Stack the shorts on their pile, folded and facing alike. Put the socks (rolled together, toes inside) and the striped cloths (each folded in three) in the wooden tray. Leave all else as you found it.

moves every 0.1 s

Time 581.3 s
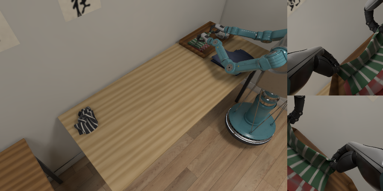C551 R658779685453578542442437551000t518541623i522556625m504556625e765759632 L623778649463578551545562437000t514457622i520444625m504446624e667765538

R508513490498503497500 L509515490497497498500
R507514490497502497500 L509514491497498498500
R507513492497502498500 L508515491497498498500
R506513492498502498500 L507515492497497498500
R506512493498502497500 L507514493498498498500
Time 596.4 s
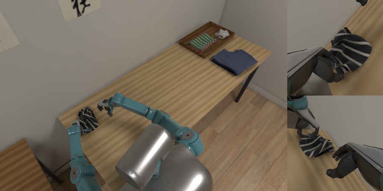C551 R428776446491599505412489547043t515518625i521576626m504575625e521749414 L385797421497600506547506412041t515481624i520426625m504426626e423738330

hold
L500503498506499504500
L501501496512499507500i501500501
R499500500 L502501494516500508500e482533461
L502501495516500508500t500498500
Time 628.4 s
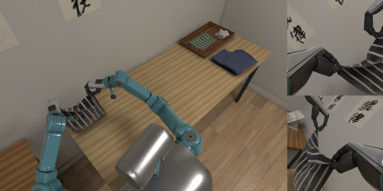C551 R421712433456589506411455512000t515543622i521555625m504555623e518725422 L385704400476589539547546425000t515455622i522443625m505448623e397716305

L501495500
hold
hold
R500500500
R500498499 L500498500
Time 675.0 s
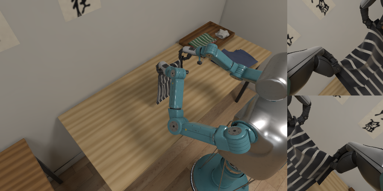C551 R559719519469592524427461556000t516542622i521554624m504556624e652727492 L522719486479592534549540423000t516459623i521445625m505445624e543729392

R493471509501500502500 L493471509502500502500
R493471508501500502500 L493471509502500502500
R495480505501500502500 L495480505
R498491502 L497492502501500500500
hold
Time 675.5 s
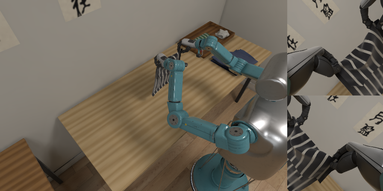C551 R556708522466591526428458555000t516542622i521554624m504556624e649718494 L519708489477591536548542423000t516459623i521445625m505445624e542721397

L500500500
hold
hold
hold
hold
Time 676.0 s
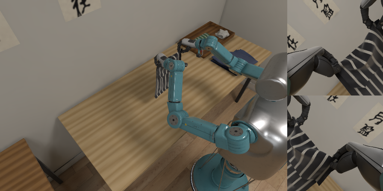C551 R556708522466590526429457555000t516542622i521554624m504556624e649718494 L519708489477591536548542424000t516459623i521445625m505445624e542721397

hold
hold
hold
hold
hold
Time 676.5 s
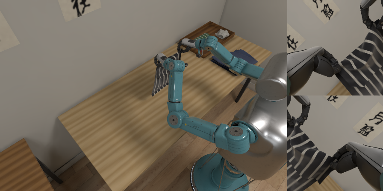C551 R556708522466590526429457555000t516542622i521554624m504556624e649718494 L519708489477591536548542424000t516459623i521445625m505445624e542722397

hold
hold
hold
hold
hold
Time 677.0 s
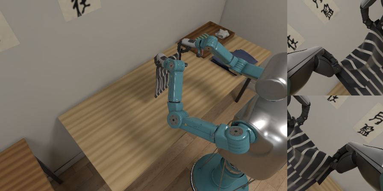C551 R556708522466590526429457555000t516542622i521554624m504556624e649718494 L519708489477591536548542424000t516459623i521445625m505445624e542722397

hold
hold
hold
hold
hold
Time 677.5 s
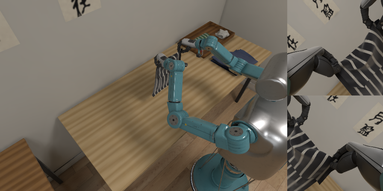C551 R556708522466590526429457555000t516542622i521554624m504556624e649718494 L519708489477591536548542424000t516459623i521445625m505445624e542722397

hold
hold
hold
hold
hold
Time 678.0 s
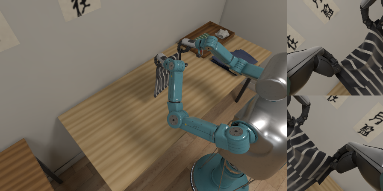C551 R556708522466590526429457555000t516542622i521554624m504556624e649718494 L519708489477591536548542424000t516459623i521445625m505445624e542722397

hold
hold
hold
hold
hold
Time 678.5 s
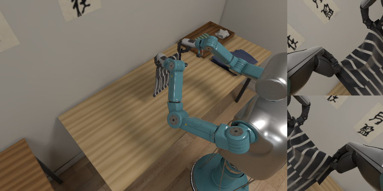C551 R556708522466590526429457555000t516542622i521554624m504556624e649718494 L519708489477591536548542424000t516459623i521445625m505445624e542722397

hold
hold
hold
hold
hold
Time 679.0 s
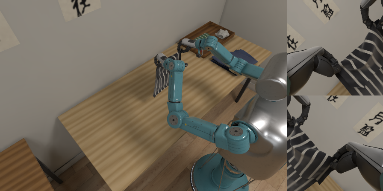C551 R556708522466590526429457555000t516542622i522554624m504556624e649718494 L519708489477591536548542424000t516459623i521445625m505445624e542722397

hold
hold
hold
R500496500
R500492500501500501500 L500499500501500501500
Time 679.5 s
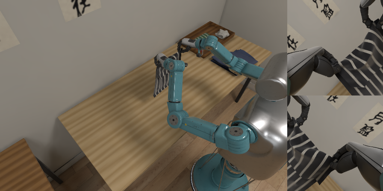C551 R556707522466590526429457555000t516542622i522554624m504556624e649718494 L519708489477590536548543424000t516459623i521445625m505445624e542722397

R500489499e500492503 L500498500
R500489499501500501500e502491504 L500498499501500501500
R500489500501500501500e503490505 L501498500502500501500
R500490500501500501500e503491504
R500494500e501495502 L500500500
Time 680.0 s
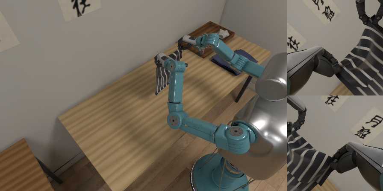C551 R556701522464589528430455555000t516542622i522554624m504556624e649713496 L520707489476589538548545425000t516459623i521445625m505445624e542722396

Re501498501
hold
hold
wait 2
B501496500
B502490500
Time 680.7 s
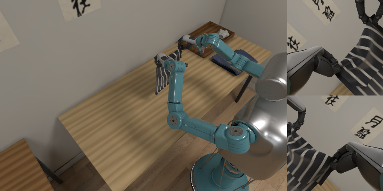C551 R556701522464589528430455555000t516542622i522554624m504556624e650713497 L520707489476589538548545425000t516459623i521445625m505445624e542722397

B503483500
B504477500
B505471500
B506466500
B507461500
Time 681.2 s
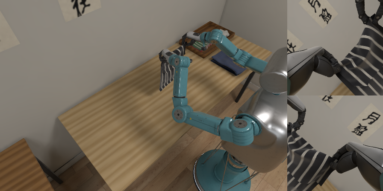C551 R565701533465589528429455555000t516542622i522554624m504556624e658713508 L528707500476589538548545425000t516459623i521445625m505445624e551722408

B508456500
B509451501
B509447501
B510443500
B511440500
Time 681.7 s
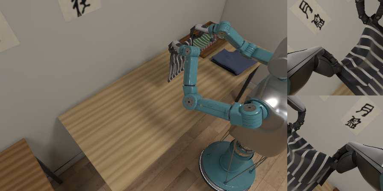C551 R582701555464589528429455555000t516542622i522554624m504556624e676713530 L546707522476589538548545425000t516459623i521445625m505445624e568722430

B511437500
B512434500
B512432500
B512430501
B513429501
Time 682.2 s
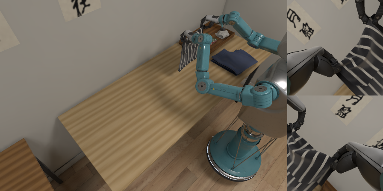C551 R605701584464589528429455554000t516542622i522554624m504556624e699713559 L569707552476589538548545425000t516459623i521445625m505445624e591722459

B513429500
B513429500
B512430500
B512431501
B512432501
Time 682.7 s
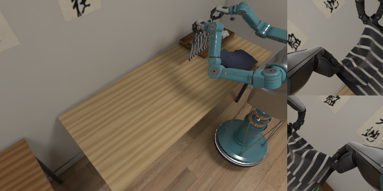C551 R630701616464589528429455554000t516542622i522554624m504556624e723713591 L593707583476589538548545425000t516459623i521445625m505445624e616722490

B512434500
B511437500
B511440500
B510443500
B509447500
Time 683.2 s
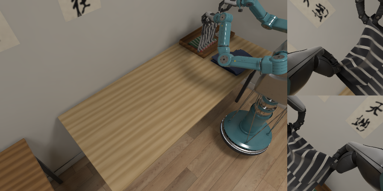C551 R651701643464589528429455554000t516542622i522554624m504556624e744713618 L614707610476589538548545425000t516459623i521445625m505445624e637722518

B509452500
B508456500
B507461501
B506467501
B505472500
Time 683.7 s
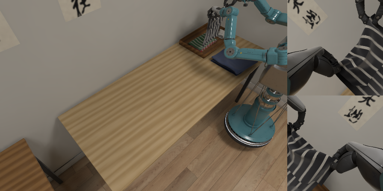C551 R665701662464589528429455554000t516542622i522554624m504556624e758713637 L629707629476589538548545425000t516459623i521445625m505445624e652722536

B504478500
B503484500
B502490500
hold
hold
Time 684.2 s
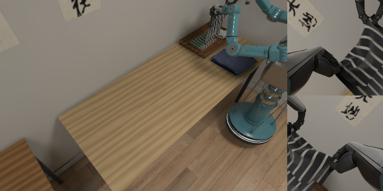C551 R670701668464589528429455554000t516542622i522554624m504556624e763713643 L634707635476589538548545425000t516459623i521445625m505445624e657722543

hold
hold
hold
hold
hold
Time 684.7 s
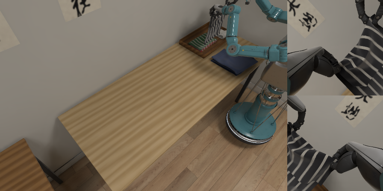C551 R670701668464589528429455554000t516542622i522554624m504556624e763713643 L633707635476589538548545425000t516459623i521445625m505445624e656722542

hold
R500504500e497507498 L500504500e502506502
R499512501e492520496 L499512501e504517506
R498522501e489532495 L499522502e504527508
R498527501e489536495 L499527502e504532508
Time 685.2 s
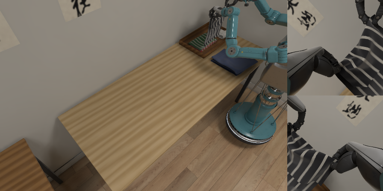C551 R670707668464589527429455554000t516542622i522554624m504556624e761720642 L633712635476589538548545425000t516459623i521445625m505445624e658729544

R500527501e490536496 L500527500e504532507
R501522500e491533497 L501523499e503530507
R501517499e489528498 L501517499e501526509
R501510499e488522498 L501509499e501519511
R501502499e491511497 L501501499e502509508
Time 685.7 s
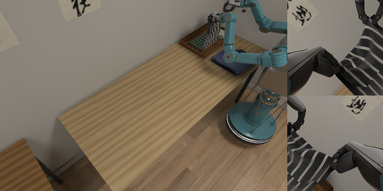C551 R670718668464589527429455554000t516542622i522554624m504556624e756737640 L633723635476589538548545425000t516459623i521445625m505445624e659744548

hold
hold
hold
hold
hold
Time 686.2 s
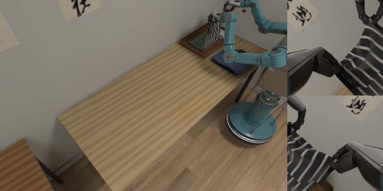C551 R670717668464589528429455554000t516542622i522554624m504556624e755737640 L633723635476589538548545425000t516459623i521445625m505445624e659744549

hold
hold
R500500500
hold
hold
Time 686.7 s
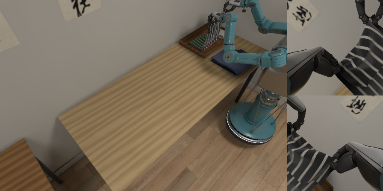C551 R670717668464589528429455554000t516542622i522554624m504556624e755737640 L633723635476589538548545425000t516459623i521445625m505445624e659744549

hold
hold
hold
hold
R499500503 L498500504
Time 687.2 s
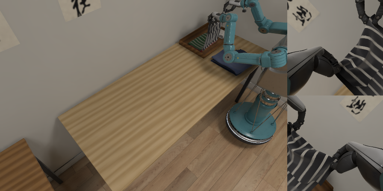C551 R670717668464589528429455554000t516542622i522554624m504556624e755737640 L633723635476589538548545425000t516459623i521445625m505445624e659744549

R497500506e503496505 L497501508e496495500
R497500508500500501500e505494507 L497501510e494493499
R497500509e506494507 L496501509501500501500e494493498
R497500508501500501500e505494506 L496500508e495494498
R497500508e504495505 L496500508501501500500e496494499
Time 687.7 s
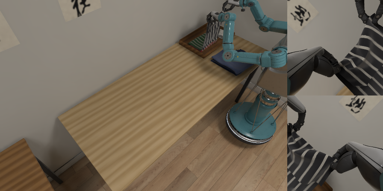C551 R668717671464589528430454554000t516542622i522554624m504556624e757735643 L632723639475589538548546425000t516459623i521445625m505445624e657741549

R498501508e504495505 L496500509e496493500
R498501508e504494505 L496501509e496494500
R498503505500500501500e505497505 L498503506501500501500e496497498
R499505502e506500504 L499506503e496500495
R499507501501500501500e507501503 L499508501e496501493
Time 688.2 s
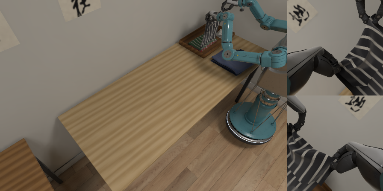C551 R667718675463588528430453554000t516542622i522554624m504556624e759733645 L630724643475588540547547425000t516459623i521445625m505445624e655738548

R499508501e506501503 L499508501501500500500e496502494
R499508501e505503502 L499508501e498504495
R498508501500500501500 L498508501501500500500
R496508504501500502500 L496508504502500501500
R495509507 L494508506
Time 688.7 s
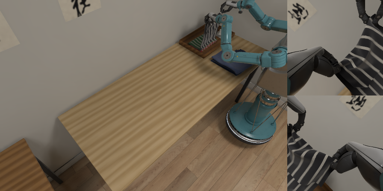C551 R666722675461587530431451554000t516542622i522554624m504556624e761735646 L629728644474588541547548426000t516459623i521445625m505445624e654740546

R493509509501500501500 L494509508502500501500
R492508509502500502500 L494509508502500501500
R492508508502500502500 L493509508502500502500
R493508508502500502500 L493507507502500502500
R496505505 L496505505
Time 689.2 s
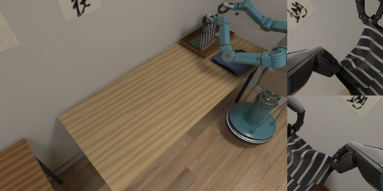C551 R662727680459585532433448552000t516542622i522554624m504556624e760736645 L625733648472585544545552428000t516459623i521445625m505445624e655742547

hold
R500500500 L500500500
hold
hold
hold
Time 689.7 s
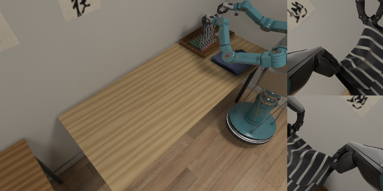C551 R662727681458585533433447552000t516542622i522554624m504556624e760736644 L625733649472585544545553428000t516459623i521445625m505445624e656742547

hold
hold
hold
hold
hold
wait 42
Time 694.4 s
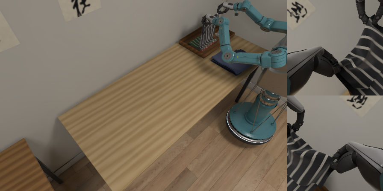C551 R662727681458585533433447552000t516542622i522554624m504556624e760736644 L625733649472585544545553428000t516459623i521445625m505445624e656742547

R495506505501500501500 L495506504502500501500
R489511511502500503500 L491512509503500502500
R486515514502500503500 L489516511503500502500
R487514514502500503500 L489516511503500502500
R487513513503500503500 L489516510504500502500
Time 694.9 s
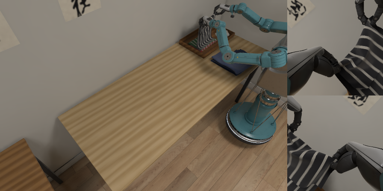C551 R656733687455582535435443550000t516542622i522554624m504556624e758737643 L620740653469582548544557431000t516459623i521445625m505445624e657744547

R487513512503500504500 L489515510504500502500
R488514512503500504500 L490515510504500502500
R490515511503500504500 L491514509505500503500
R491515510504500505500 L491514508505500503500
R490514510504500505500 L490514508505500503500
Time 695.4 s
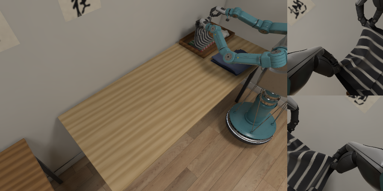C551 R650740693449576540440435547000t516542622i522554624m504556624e755739640 L614747658466576555541565435000t516459623i521445625m505445624e659746549

R489514510504500505500 L490514509505500503500
R490514510504501504500 L490514508505500503500
R492515508503500504500 L492512507505500503500
R493514507503500504500 L494511506504500503500
R494513506503500504500 L494511505504500503500
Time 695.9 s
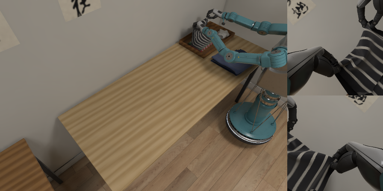C551 R644747697443570544445428543000t516542622i522554624m504556624e751739636 L610754662462570561537572441000t516459623i521445625m505445624e663746551

R494513506503500504500 L494511505505499503500
R494512507503501504500 L494512504505499502500
R494512507503501504500 L496511505504500502500
R496509502502500502500 L497507503
L499503501
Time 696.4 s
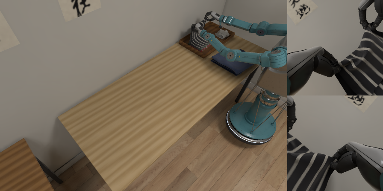C551 R642753700439564547449423540000t516542622i522554624m504556624e744736630 L607758665459564565535576446000t516459623i521445625m505445624e667746556

hold
hold
hold
hold
hold
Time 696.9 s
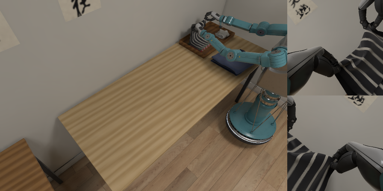C551 R642753700440564547449423540000t516542622i522554624m504556624e744737630 L607758665459564565535576446000t516459623i521445625m505445624e667746556

hold
hold
hold
hold
hold
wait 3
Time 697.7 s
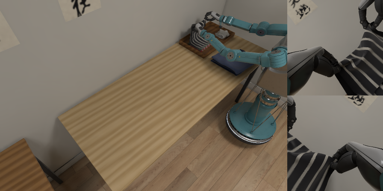C551 R642753700440564547449423540000t516542622i522554624m504556624e744737630 L607758665459564565535576446000t516459623i521445625m505445624e667746556

R500505500499500499500 L500504501499500500500
R501510499 L500509501498500499500
R504512497498500498500e509507506 L502511498498500498500
R507512494498500497500e517514511 L504511495497500498500
R508513491498500497500 L506511494497500498500
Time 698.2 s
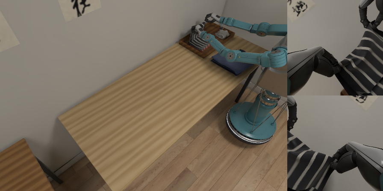C551 R644758698442568546447426542000t516542622i522554624m504556624e747739632 L609763663461568562536573443000t516459623i521445625m505445624e667747555

R508514489497499497500 L507511493497500498500
R510512489497499497500 L508511491497500498500
R512512489498500497500 L510511490496500498500
R513513488498500497500 L512510489496501498500
R512512488497500497500 L511510488497500498500
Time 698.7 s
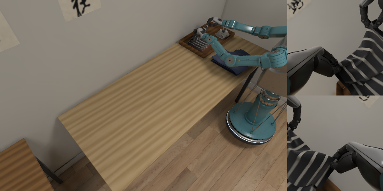C551 R650765692446573542443431545000t516542622i522554624m504556624e757749635 L614769658464573558539568438000t516459623i521445625m505445624e667754549

R512512488497500497500 L511510489497500498500
R513512488498500497500 L511510489497500498500e497510487
R512514488498500497500 L510511490497500498500e497509487
R511515489498500497500 L509512490497500498500e500509490
R511515489498500498500 L509512491497500498500
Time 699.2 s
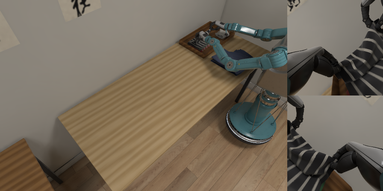C551 R656772686450577539439436547000t516542622i522554624m504556624e765756635 L619775653466577554541564435000t516459623i521445625m505445624e667760542

R511515490498500498500 L509512491497500498500
R511516489497500497500 L509513490497501498500
R510516489 L508513491497501499500
R510515491498500497500 L508513492497500499500
R510515492498500497500 L507512493497500498500
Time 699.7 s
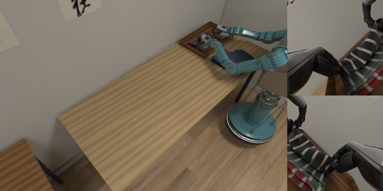C551 R662780681454581536436441550000t516542622i522554624m504556624e771761633 L624782648469581550543559432000t516459623i521445625m505445624e668764538

R509516492497500497500 L506513493497500498500
R508516492498500497500 L505512494497500498500
R506512494498500498500 L504510495
R503509496 L503508497498500499500
R502507498499500499500 L501507498
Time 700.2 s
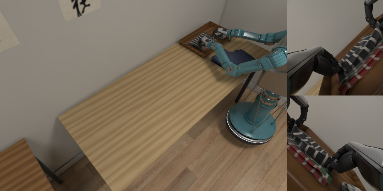C551 R666787677456583534434445551000t516542622i522554624m504556624e774764632 L626787645471584546544555429000t516459623i521445625m505445624e669766535

R501507498 L501506499499500499500
R501504499
hold
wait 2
Rt501512496i499491497m501497499
R499499500499500499500t501510496i499492497 L500499500t501489496i499508496m500502499
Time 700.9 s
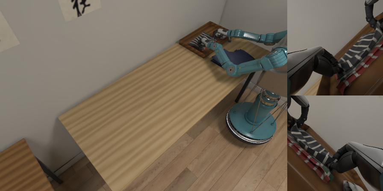C551 R666788677457584533434446552000t516542622i522555625m504556624e774765632 L627788645472584546545554429000t516459623i521445625m505445624e669767535

R499498500t500506498i499495498m500499500 L500498501499500500500t500500499i499501499m500498501
R499498500t500498501i499501500m500502501 L500498501t499506501i500497500m500496501
R500498500t499490502i500507501m500506501 L500498501t499511501i500493500m499493501
R500498500500500499500t499491502i500506501m500504501 L500499500499500499500t499509502i500494501m499496501
R500498500499500499500t500489501i500509500m500506500 L501498500t500508501i500493501m500494501
